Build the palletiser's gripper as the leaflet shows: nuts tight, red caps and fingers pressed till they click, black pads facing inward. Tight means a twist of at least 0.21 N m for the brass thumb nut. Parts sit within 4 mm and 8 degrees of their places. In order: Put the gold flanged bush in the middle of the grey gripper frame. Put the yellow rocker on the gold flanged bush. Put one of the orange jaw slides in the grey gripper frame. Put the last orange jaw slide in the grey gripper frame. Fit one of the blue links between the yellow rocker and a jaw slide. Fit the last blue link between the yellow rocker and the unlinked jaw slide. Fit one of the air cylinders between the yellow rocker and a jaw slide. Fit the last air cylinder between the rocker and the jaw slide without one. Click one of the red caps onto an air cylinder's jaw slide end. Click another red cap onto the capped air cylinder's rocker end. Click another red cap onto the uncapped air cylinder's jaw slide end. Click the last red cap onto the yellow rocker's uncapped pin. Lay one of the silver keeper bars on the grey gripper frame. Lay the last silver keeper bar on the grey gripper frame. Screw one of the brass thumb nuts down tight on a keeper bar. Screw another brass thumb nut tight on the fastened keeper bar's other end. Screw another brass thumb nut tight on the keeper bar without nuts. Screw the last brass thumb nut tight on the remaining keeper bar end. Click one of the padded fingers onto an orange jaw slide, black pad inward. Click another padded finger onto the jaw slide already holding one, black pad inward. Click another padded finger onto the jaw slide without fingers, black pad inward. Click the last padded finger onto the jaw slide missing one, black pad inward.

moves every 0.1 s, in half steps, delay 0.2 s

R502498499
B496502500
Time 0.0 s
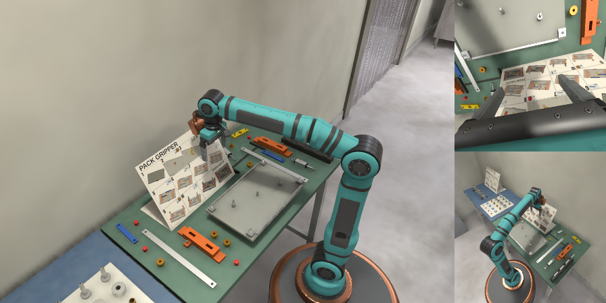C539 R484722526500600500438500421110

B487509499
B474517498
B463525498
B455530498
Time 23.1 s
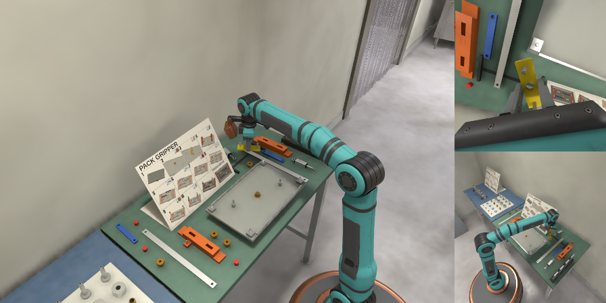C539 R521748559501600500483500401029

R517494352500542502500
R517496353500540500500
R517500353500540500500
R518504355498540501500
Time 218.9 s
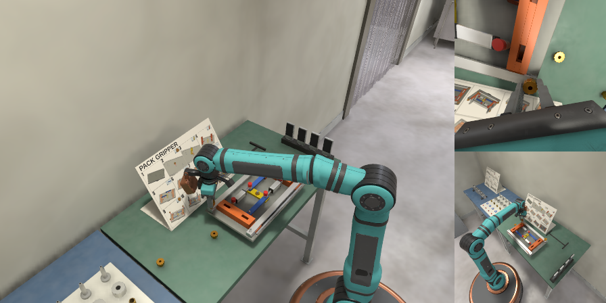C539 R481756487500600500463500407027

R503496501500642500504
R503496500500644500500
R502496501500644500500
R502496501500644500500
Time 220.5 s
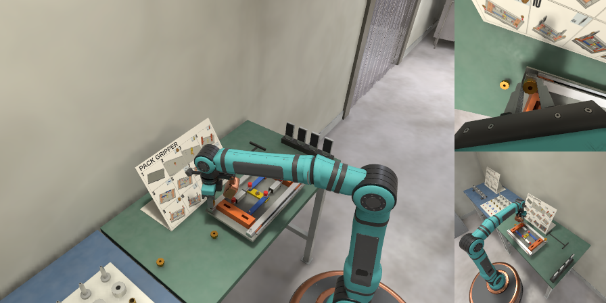C539 R481756487500600500516500599027

hold
R502496500500454500511
R502496500500408500500
R502496500500372500500
R502498500500360500500
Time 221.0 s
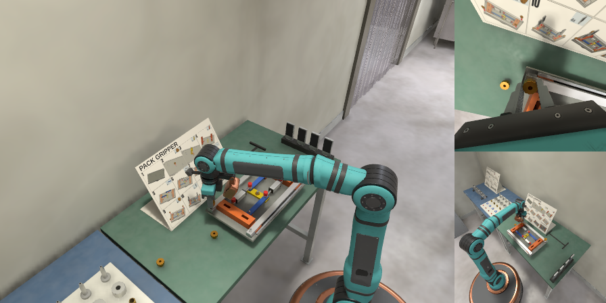C539 R481756487500600500504500600038

R502498500500358500500
R502498501500356500500
R503498500500356500500
R503498500500356500500
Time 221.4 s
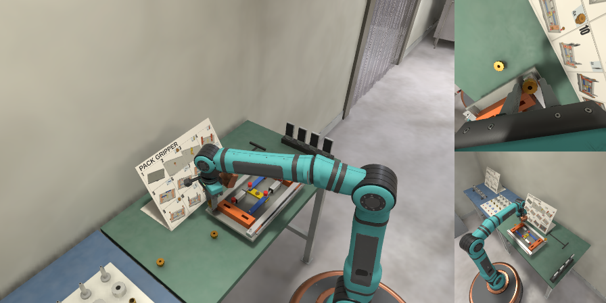C539 R481756487500600500431500572038

R502498499501358502500
R502498499501358502500
R502498500500358502500
R504498501500356500500
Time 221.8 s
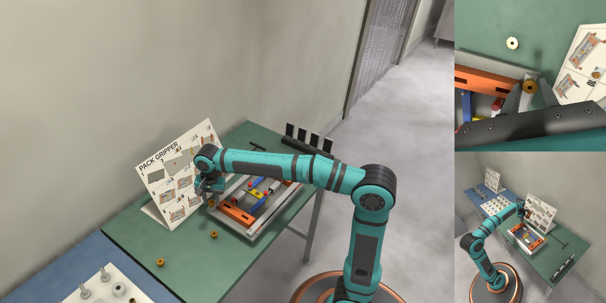C539 R480756487500600500400500497038

R503498499500356500500
R503498499500358500500
R501496499500358500500
R503496501500358500500
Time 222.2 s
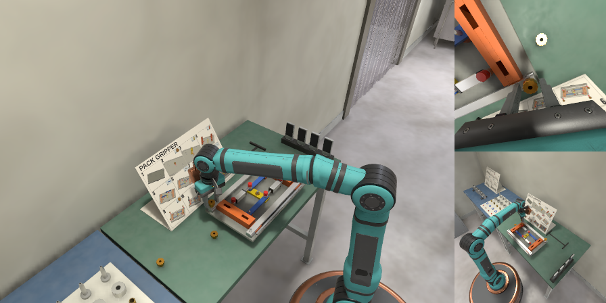C539 R481756487500600500435500424038

R502498499498356501500
R502498500498356502500
R502498500500358502500
R502498500500358500500
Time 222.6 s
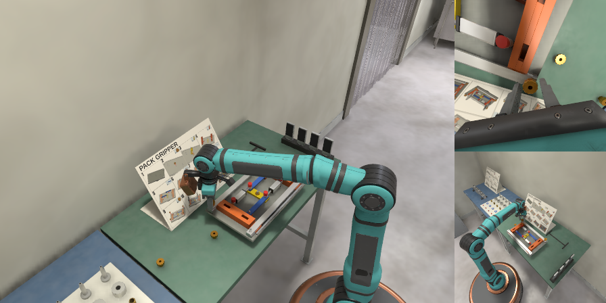C539 R481756487500600500512500401038

R503498499500358500500
R503498500500356500500
R503498500500356500500
R503498501500358500500
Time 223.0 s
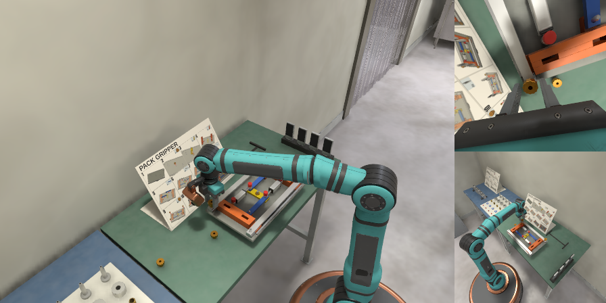C539 R480756487500600500581500442038

R502498499500358500500
R502498500500358500500
R502498500500356500500
R502498501501372498484
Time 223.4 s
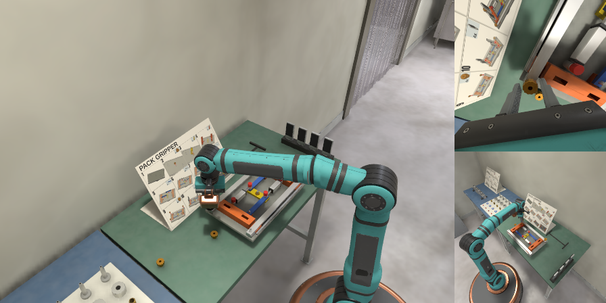C539 R481756487500600500598500521038

R502498501501450498500
R503498500500538500500
R503498500500606500500
R503498500500634500494
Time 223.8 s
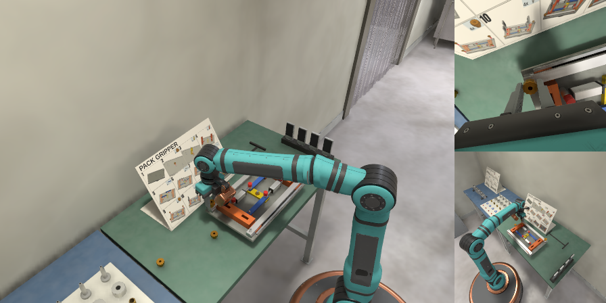C539 R480756487500600500571500571028

R503498499500642500500
R503498499500644500500
R502496500500644500500
R502496500500644500500
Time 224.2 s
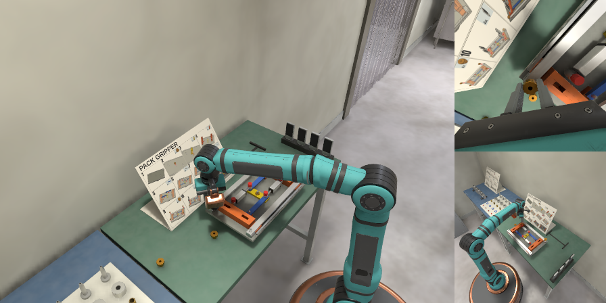C539 R481756487500600500600500504027

R502496499500642500500
R502496499500642500500
R502496499500642500500
R500496500500644500500
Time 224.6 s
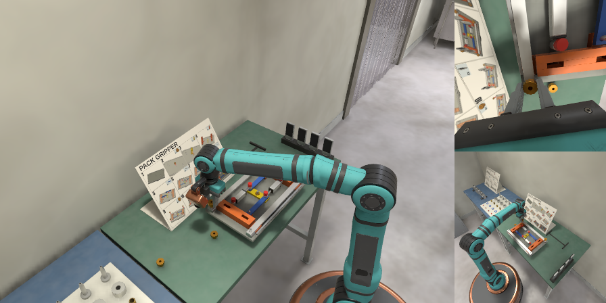C539 R481756487500600500570500428027

R502496501500644500500
R502496501500644500500
R502496500500642500500
R500496500500642500500
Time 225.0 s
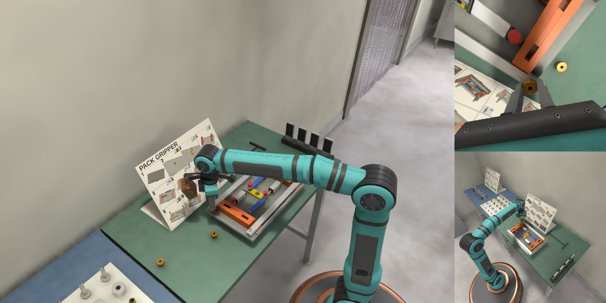C539 R481756487500600500494500400027

R500496500500642500500
R501496502500644500500
R501496501500644500500
R502496501500644500500
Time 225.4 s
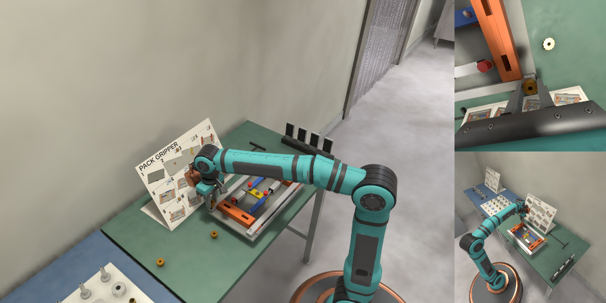C539 R481756487500600500422500437027

R502496501500644500500
R502496500500642500500
R502496502500642500500
R502496501500642500500
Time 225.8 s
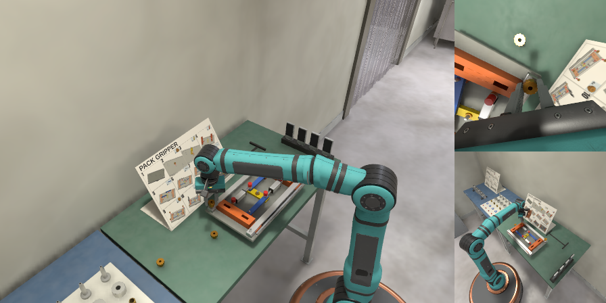C539 R481756487500600500401500516027

R503496501500644500500
R503496500500644500500
R502496501500644500500
R502496501500636500500
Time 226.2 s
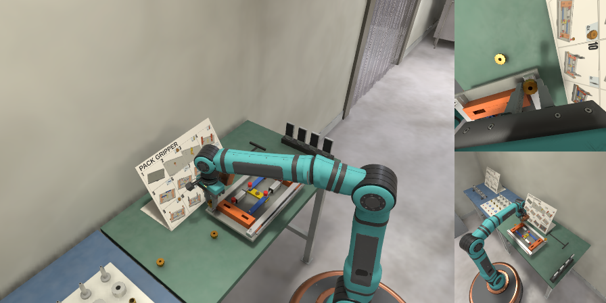C539 R480756487500600500445500584027

R502496501500596500500
R502496500500552500500
hold
hold
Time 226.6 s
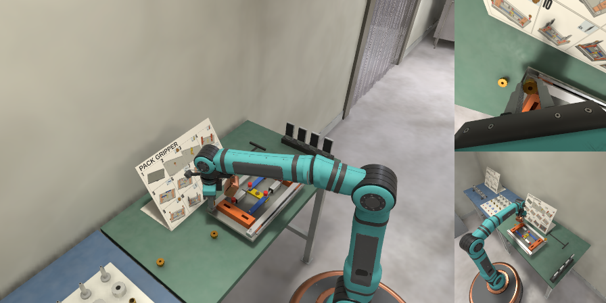C539 R480756487500600500512500599027

hold
hold
R502496500500454500511
R502496500500408500500
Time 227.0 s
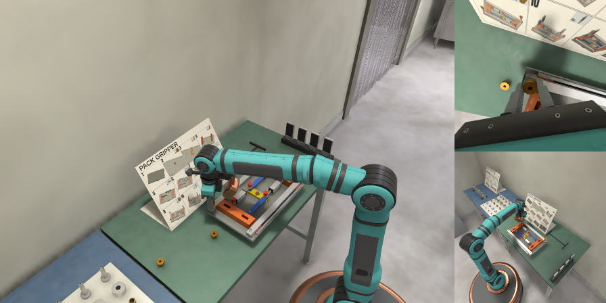C539 R480756487500600500516500599027

R502496500500370500500
R504498500500360500500
R504498501500358500500
R503498499500358500500
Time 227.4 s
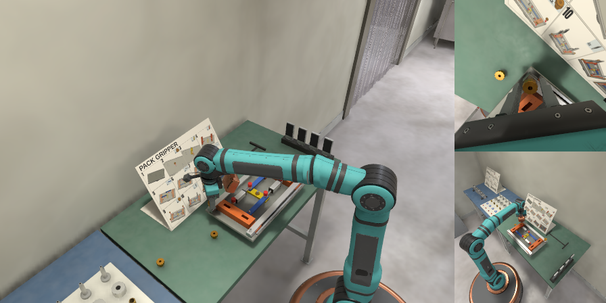C539 R480756487500600500456500590038

R503496500500356500500
R502498499500356500500
R503498501500356500500
R502498499501358502500
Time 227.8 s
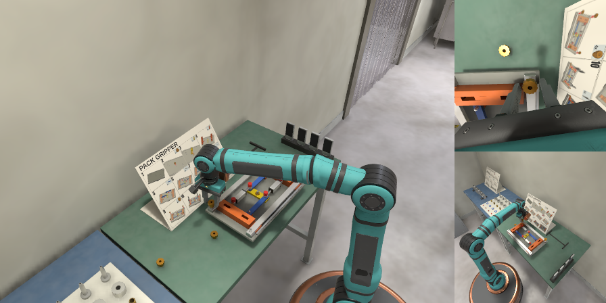C539 R481756487500600500404500528038

R502498500500358502500
R502496500500358502500
R502498501500358500500
R503498499500356500500
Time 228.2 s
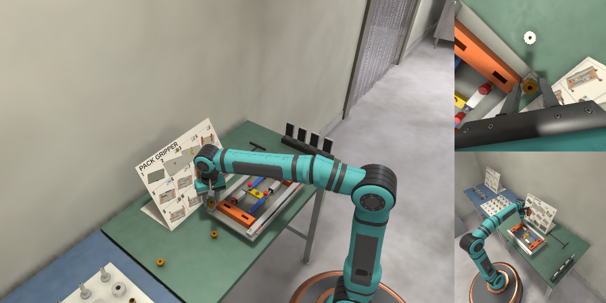C539 R481756487500600500415500448038

R503498500500356500500
R503498500500356500500
R502498499500358500500
R502498500498358500500
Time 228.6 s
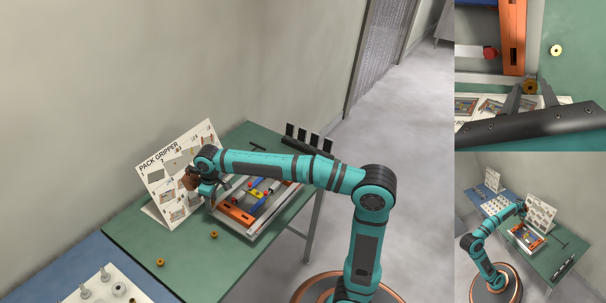C539 R481756487500600500481500402038

R502498500498358500500
R502498500500358500500
R503498499500358500500
R503498500500356500500
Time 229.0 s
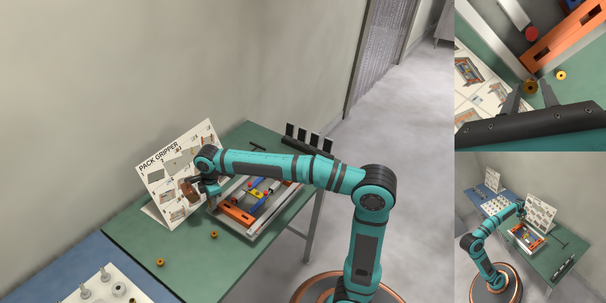C539 R480756487500600500560500420038

R503496500500356500500
R503498501498356501500
R502498499500358500500
R502498500500358500500
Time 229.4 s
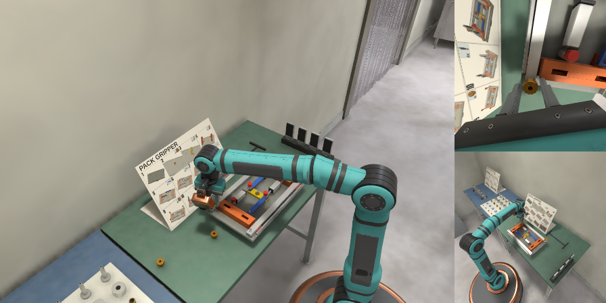C539 R481756487500600500600500491038

R502498500500358500500
R503498499500372500484
R503498499500450500500
R503498500501538498500
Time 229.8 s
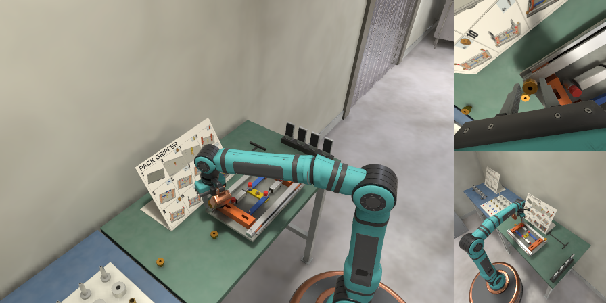C539 R481756487499600500575501566028

R503498500500606500500
R503498500500634500494
R502498501500642500500
R502498501500644500500
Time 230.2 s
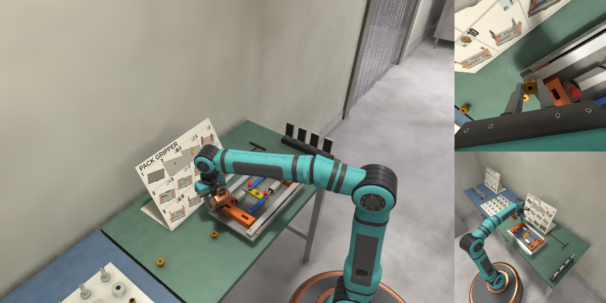C539 R481756487500600500594500534027

R502498500500644500500
R502498500500644500500
R502496499500642500500
R502496499500642500500
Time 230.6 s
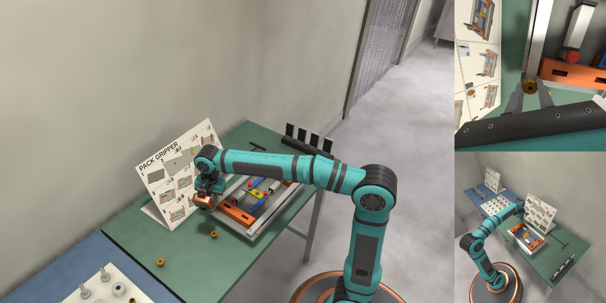C539 R481756487500600500588500453027

R503496500500642500500
R502496501500644500500
R502496501500644500500
R502496500500644500500
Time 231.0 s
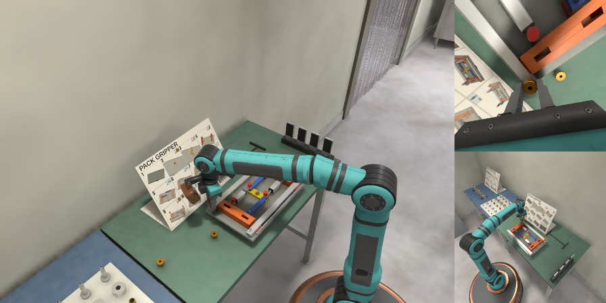C539 R481756487500600500525500403027

R502496500500642500500
R502496500500642500500
R503496501500642500500
R503496501500644500500
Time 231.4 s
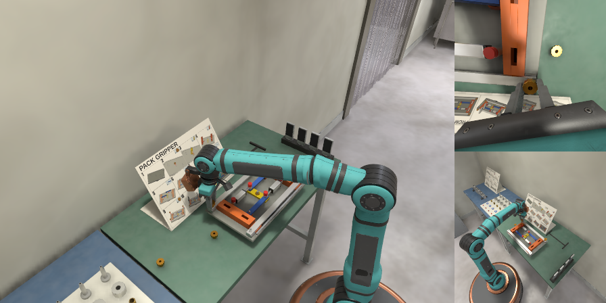C539 R481756487500600500445500416027

R501496501500644500500
R502496501500644500500
R502496501500642500500
R502496500500642500500
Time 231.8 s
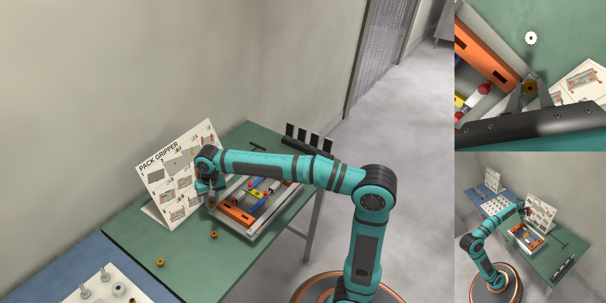C539 R481756487500600500401500485027

R502496500500642500500
R502496501500644500500
R503496501500644500500
R503496500500644500500
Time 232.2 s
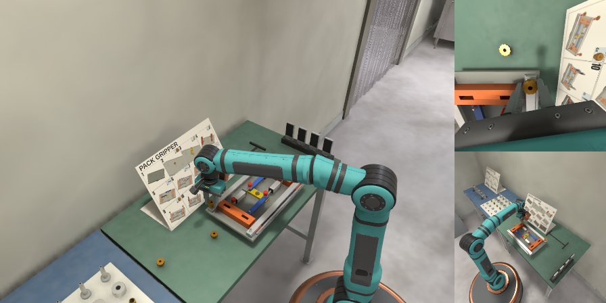C539 R481756487500600500422500562027

R502496501500642500500
R502496501500636500500
R502496501500596500500
R502496500500552500500
